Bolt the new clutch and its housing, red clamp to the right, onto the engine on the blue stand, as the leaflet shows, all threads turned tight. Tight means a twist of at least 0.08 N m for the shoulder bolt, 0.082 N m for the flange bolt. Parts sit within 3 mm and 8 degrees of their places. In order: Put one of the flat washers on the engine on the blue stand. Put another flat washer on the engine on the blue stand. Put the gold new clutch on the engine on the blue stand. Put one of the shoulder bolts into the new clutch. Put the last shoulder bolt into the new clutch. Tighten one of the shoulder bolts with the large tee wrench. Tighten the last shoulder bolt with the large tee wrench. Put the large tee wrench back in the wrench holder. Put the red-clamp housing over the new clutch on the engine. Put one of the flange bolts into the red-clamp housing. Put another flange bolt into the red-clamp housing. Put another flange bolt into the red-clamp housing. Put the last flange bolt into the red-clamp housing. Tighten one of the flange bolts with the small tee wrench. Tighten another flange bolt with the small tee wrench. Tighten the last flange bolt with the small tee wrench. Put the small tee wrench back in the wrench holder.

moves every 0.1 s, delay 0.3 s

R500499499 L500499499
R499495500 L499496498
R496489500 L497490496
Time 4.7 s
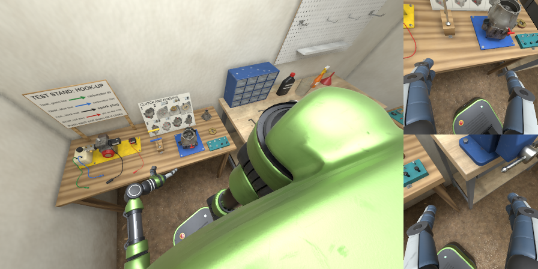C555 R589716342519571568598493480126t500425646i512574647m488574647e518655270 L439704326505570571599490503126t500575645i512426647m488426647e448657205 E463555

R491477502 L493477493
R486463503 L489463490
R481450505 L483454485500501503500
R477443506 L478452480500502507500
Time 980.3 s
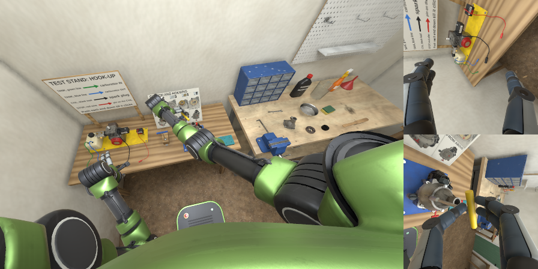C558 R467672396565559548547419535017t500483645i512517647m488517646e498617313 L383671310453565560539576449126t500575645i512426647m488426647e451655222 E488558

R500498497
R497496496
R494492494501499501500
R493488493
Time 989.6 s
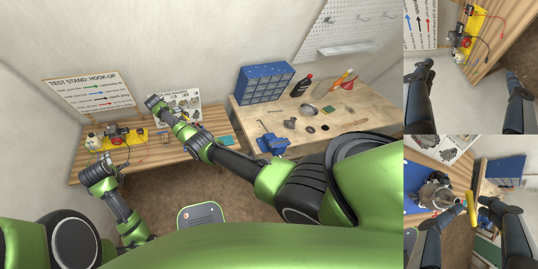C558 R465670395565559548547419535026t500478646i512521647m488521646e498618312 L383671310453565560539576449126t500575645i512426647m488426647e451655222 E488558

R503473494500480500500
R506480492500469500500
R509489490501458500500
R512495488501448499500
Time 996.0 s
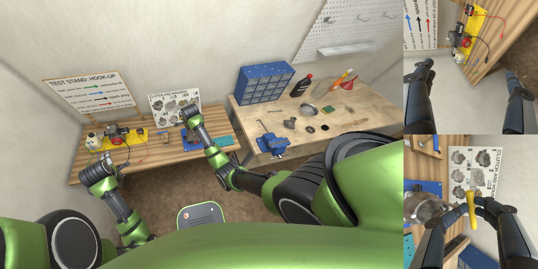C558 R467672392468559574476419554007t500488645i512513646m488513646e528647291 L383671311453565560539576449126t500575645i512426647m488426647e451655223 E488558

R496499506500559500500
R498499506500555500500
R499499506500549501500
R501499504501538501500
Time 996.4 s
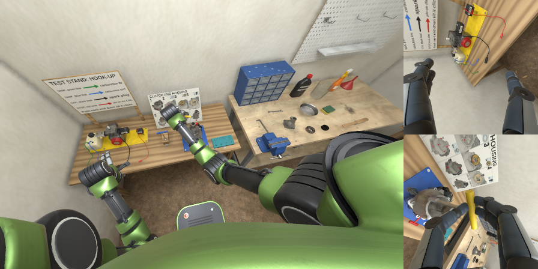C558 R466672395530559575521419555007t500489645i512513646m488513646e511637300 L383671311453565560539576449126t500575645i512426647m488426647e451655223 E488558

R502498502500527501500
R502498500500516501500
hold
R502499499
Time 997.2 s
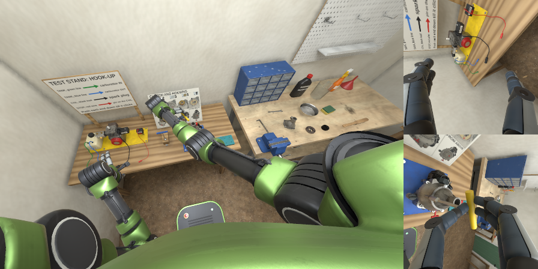C558 R467672396565559548547419535007t500488645i512513646m488513646e498618312 L383671310453565560539576449126t500575645i512426647m488426647e451655222 E488558

hold
R501499500t500525486m500478489
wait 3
Rt500521490i500482493m500482492
Rt500508497i500493498m500493498
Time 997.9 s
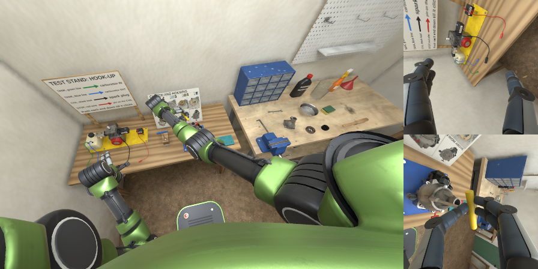C558 R467672396565559548547419535007t500488645i512513646m488513646e498618313 L383671310453565560539576449126t500575645i512426647m488426647e451655222 E488558

Rt500499500i500501500m500501500
Rt500498500i500502500m500502500
Rt500497500i500503500m500503500
Rt500497500i500504500m500504500
Rt500493500i500506500m500507500
Rm500504500
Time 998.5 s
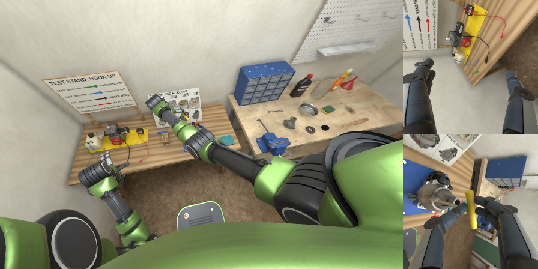C558 R467672396565559548547419535012t500486645i512515647m488515647e498617313 L383671310453565560539576449126t500575645i512426647m488426647e451655222 E488558

R502499499
Rt500498500
hold
R499497497
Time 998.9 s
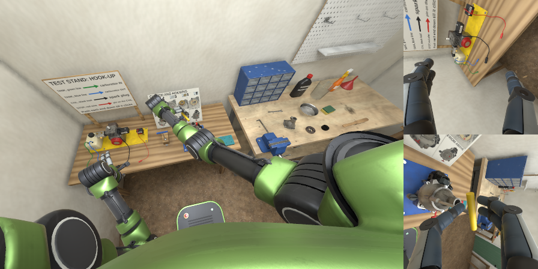C558 R467672396565559548547419535024t500479645i512520647m488521647e498617313 L383671310453565560539576449126t500575645i512426647m488426647e451655222 E488558

R496494495
R494489492
R493485492501499501500
R495478492501497501500
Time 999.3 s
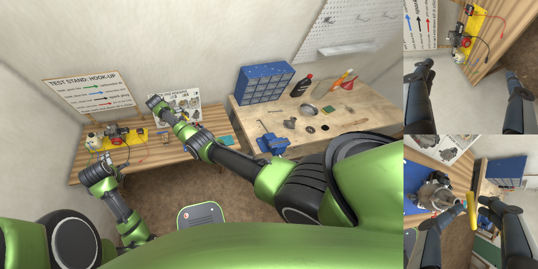C558 R466672396565559548547419535026t500478645i512521647m488521647e498618313 L383671310453565560539576449126t500575645i512426647m488426647e451655222 E488558

R498471494501494500500
R502471494500487500500
R505475493500478500500
R507484491500466500500
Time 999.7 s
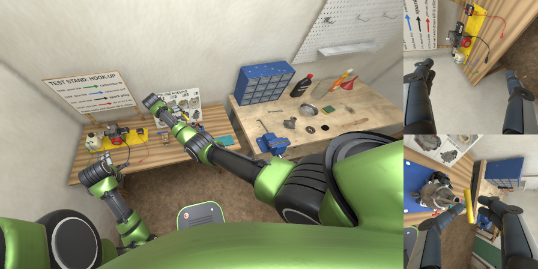C558 R464666394563559550547419536026t500478645i512521647m488521647e497619311 L383671310453565560539576449126t500575645i512426647m488426647e452655222 E488558

R510492489500455499500
R513497488500445499500
R516499487501438499500
R517499489501435500500
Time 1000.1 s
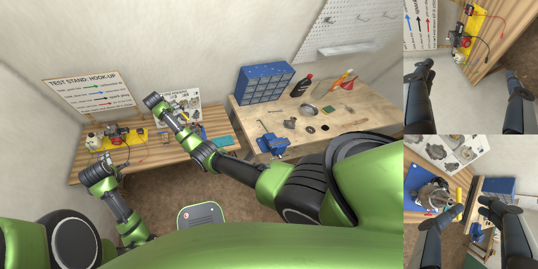C558 R464659392546559566535420548026t500478645i512521647m488521647e503628305 L384671310453565560539576449126t500575645i512426647m488426647e452655222 E488558

R519500492501434500500
R519499496501434500500
R518500500501433500500
R517499503501433500500
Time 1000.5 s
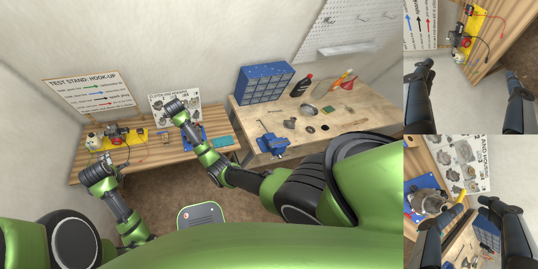C558 R468659389484559579490419558026t500478645i512521647m488521647e523645292 L383671311453565561539576449126t500575645i512426647m488426647e451655223 E488558

R516499506501433500500
R515499509501433500500
R514499511501433500500
R511499513501433500500
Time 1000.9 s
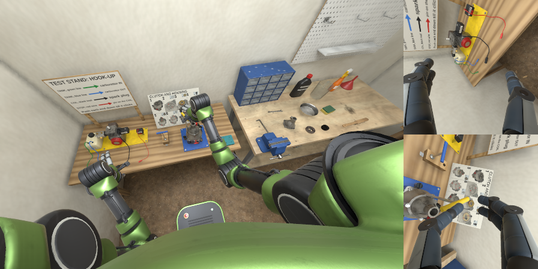C558 R472659389438559552455419538026t500478645i512521647m488521647e531647294 L383671311453565560539576449126t500575645i512426647m488426647e451655223 E488558

R508499514500435500500
R505502513500444500500
R503507509501456500500
R502514504501471499500
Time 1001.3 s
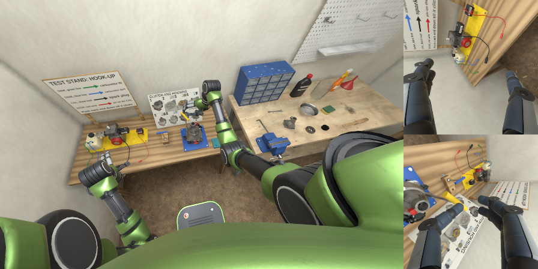C558 R475659393420558485443419490026t500478645i512521647m488521647e532632318 L383671310453565560539576449126t500575645i512426647m488426647e451655222 E488558

R501519501501482499500
R500521499501490499500
R499521498501494500500
R497518496
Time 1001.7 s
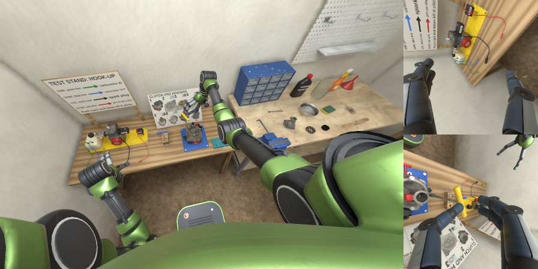C558 R477662395432558455452419468026t500478645i512521647m488521647e530619329 L383671310453565560539576449126t500575645i512426647m488426647e451655221 E488558

R494515494
R493511493
R494508494
R497504495
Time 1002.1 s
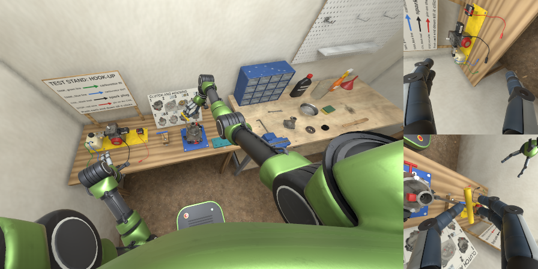C558 R476669394436558450454419464026t500478645i512521647m488521647e528613333 L383671310453565560539576449126t500575645i512426647m488426647e451655222 E488558

hold
hold
R500499498
hold
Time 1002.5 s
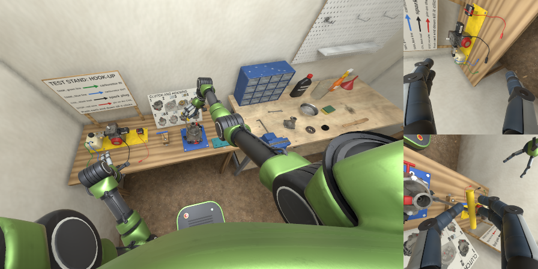C558 R474672393436558451454419464026t500478645i512521647m488521647e527615332 L383671310453565560539576449126t500575645i512426647m488426647e451655222 E488558

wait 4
R501499498
hold
hold
Rt500503500i500496500m500497500
Rt500505500i500494500m500495500
Rm500495500
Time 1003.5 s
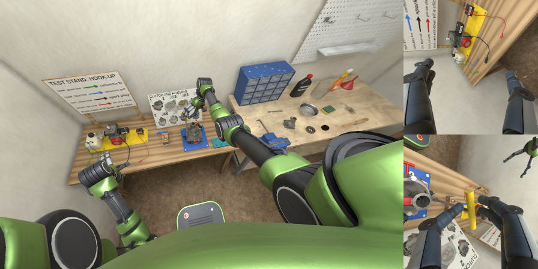C558 R474672393436558451454419464026t500478645i512521647m488521647e527615331 L383671310453565560539576449126t500575645i512426647m488426647e451655222 E488558

Rt500505500i500494500m500495500
Rt500505500i500494500m500495500
Rt500505500i500494500m500495500
Rt500501500i500499499m500495500
R500499498t500509496i500492496m500493497
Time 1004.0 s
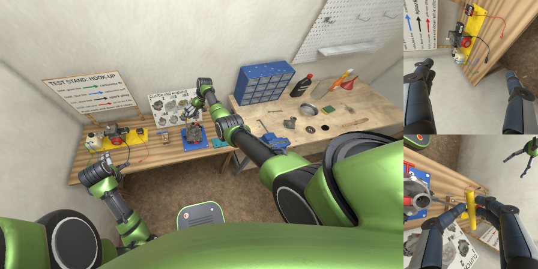C558 R474672393436558451454419464015t500483645i512515647m488516647e527615331 L383671310453565560539576449126t500575645i512426647m488426647e451655222 E488558

Rt500519490i500484492m500485493
Rt500527484i500477489m500479489
R501498498500501500500
R501498497500508499500t500525486
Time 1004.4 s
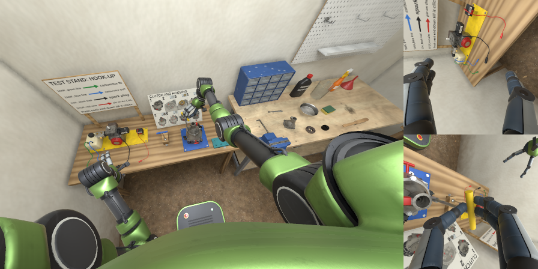C558 R473672393436558451454419464010t500486645i512513647m488513647e527615331 L383671310453565560539576449126t500575645i512426647m488426647e451655222 E488558

R500499495500517499500
R499500493500528500500
R499500491500537500500
R498500491500546500500
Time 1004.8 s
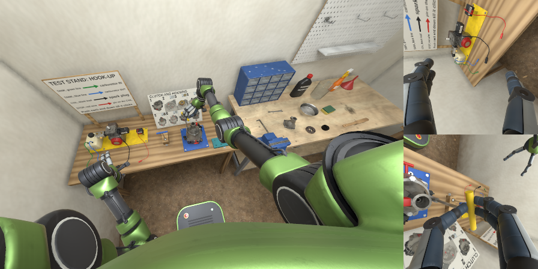C558 R473672392434559454452419466008t500488644i512512646m488512646e527617330 L383671310453565560539576449126t500575645i512426647m488426647e451655222 E488558

R496500491500552500500
R494500491500556501500
R492500492500558501500
R492499494500558501500
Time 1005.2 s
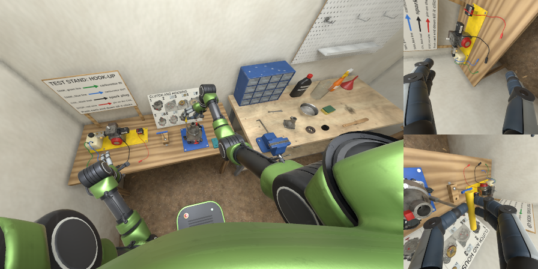C558 R472672391421560487441420490008t500488644i512512646m488512646e531632317 L383671310453565560539576449126t500575645i512426647m488426647e451655222 E488558

R491499496500558501500
R491499498500558501500
R491499499500558501500
R492499501500558500500
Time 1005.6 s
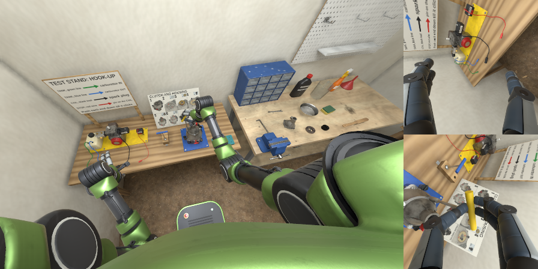C558 R470672391430559539448420528008t500488644i512512646m488512646e533645298 L383671310453565560539576449126t500575645i512426647m488426647e451655222 E488558

R492499502500558500500
R493499504500559500500
R493499505501559500500
R495499506501559500500
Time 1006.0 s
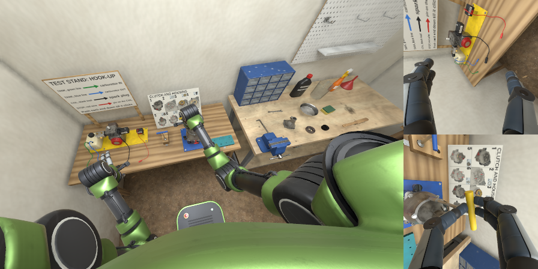C558 R467672392470559575477419555008t500488644i512512646m488512646e528647291 L383671311453565560539576449126t500575645i512426647m488426647e451655223 E488558

R496499506501557500500t500524487m500478489
R498499506500554501500
R499498505500548501500
R501498504500538501500
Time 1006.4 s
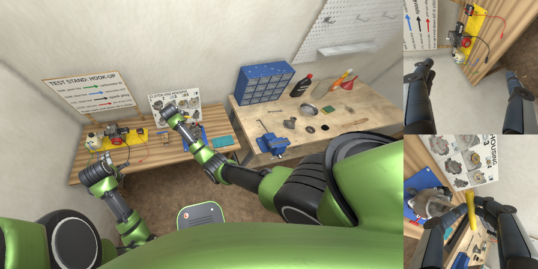C558 R466672394525559577517419556008t500488644i512512646m488512646e515640297 L383671311453565560539576449126t500575645i512426647m488426647e451655222 E488558

R502498502500527500500
R503498500500515501500
R503498499500507501500
hold
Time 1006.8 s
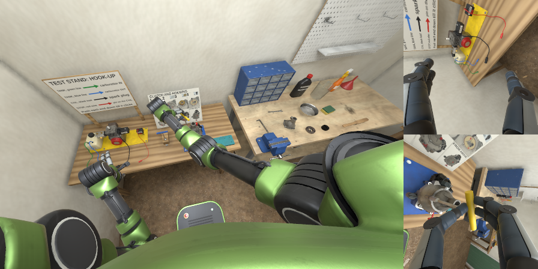C558 R467672396561558554543419539008t500488644i512512646m488512646e501624309 L383671310453565560539576449126t500575645i512426647m488426647e452655222 E488558

hold
hold
hold
hold
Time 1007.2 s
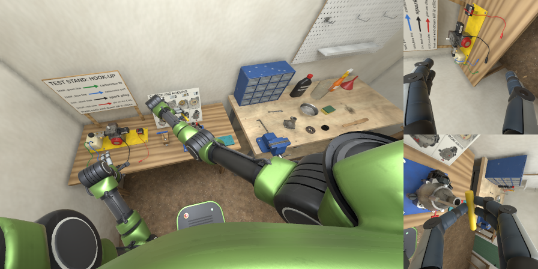C558 R467672396565559548547419535008t500487644i512512646m488512646e498618312 L383671310453565560539576449126t500575645i512426647m488426647e451655222 E488558

hold
R501498500
hold
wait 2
Rt500520490i500483492m500482491
